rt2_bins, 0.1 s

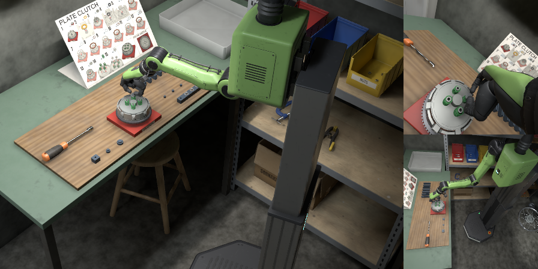R 574 -206 966, 0 0 -100, 99 -15 0, 4, tips 19 33 106, 19 59 108, 7 45 70, -10 42 62. Base. Camera -223 1238 2317, 24 -68 -69, -93 -37 4

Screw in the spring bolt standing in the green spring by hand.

0 128 128 128 128 128 128 247 125 129 128 130 127 128 128 128 128 128 128 128 128 128 128
